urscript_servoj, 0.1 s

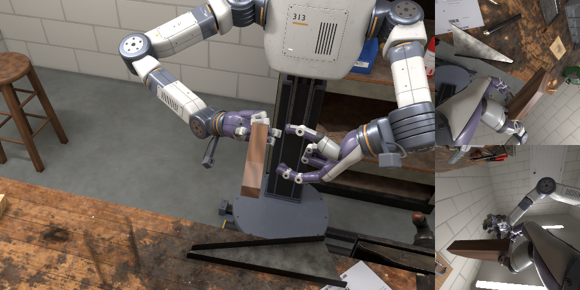R joints 62 53 -85 112 -115 -36 57, 565 -74 312, 70 26 66, -21 96 -16, 27, tips 16 24 124, 24 66 125, 7 66 125, -10 43 56, -22 42 51. L joints 65 12 -25 72 84 -98 118, 621 -8 330, -20 -98 -2, -20 2 98, 75, tips 15 -2 124, 24 -91 125, 6 -93 125, -10 -40 66, -22 -39 60. Torso joints 736. Camera 1172 -3 825, -72 -19 -67, -26 96 1
servoj([1.0750, 0.9324, -1.4768, 1.9468, -2.0100, -0.6207, 1.0014]) # right
rq_move(184) # right
set_thumb([0.016, 0.024, 0.124]) # right
set_index([0.024, 0.066, 0.125]) # right
set_middle([0.007, 0.066, 0.125]) # right
set_ring([-0.010, 0.043, 0.056]) # right
set_little([-0.022, 0.042, 0.051]) # right
servoj([1.1290, 0.2040, -0.4306, 1.2524, 1.4631, -1.7138, 2.0558]) # left
rq_move(55) # left
set_thumb([0.015, -0.002, 0.124]) # left
set_index([0.024, -0.091, 0.125]) # left
set_middle([0.006, -0.093, 0.125]) # left
set_ring([-0.010, -0.040, 0.066]) # left
set_little([-0.022, -0.039, 0.060]) # left
set_torso([0.736])

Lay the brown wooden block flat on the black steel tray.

servoj([1.0761, 0.9323, -1.4759, 1.9473, -2.0107, -0.6206, 1.0002]) # right
rq_move(223) # right
set_thumb([0.020, 0.065, 0.106]) # right
set_index([0.021, 0.044, 0.117]) # right
set_middle([0.005, 0.046, 0.116]) # right
set_ring([-0.010, 0.044, 0.055]) # right
set_little([-0.021, 0.042, 0.051]) # right
servoj([1.1149, 0.2036, -0.4771, 1.2612, 1.5161, -1.6547, 2.1203]) # left
rq_move(79) # left
set_thumb([0.015, -0.008, 0.124]) # left
set_index([0.024, -0.086, 0.125]) # left
set_middle([0.006, -0.088, 0.125]) # left
